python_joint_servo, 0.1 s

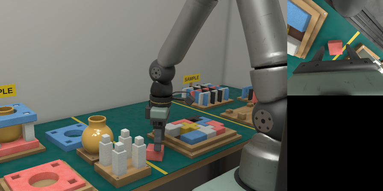R joints 10 16 20 137 -11 29 -21, 375 52 55, 0 0 -100, -64 77 0, 71. Torso joints 470. Base. Camera -258 638 440, 75 -61 -27, -63 -78 2
arm.servo_j([0.169, 0.280, 0.350, 2.387, -0.193, 0.499, -0.360])
arm.gripper.move(0.071)
torso.move(0.470)
base.move(0.000, 0.000, 0.000)

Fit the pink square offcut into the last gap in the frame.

arm.servo_j([0.146, 0.319, 0.327, 2.394, -0.226, 0.454, -0.330])
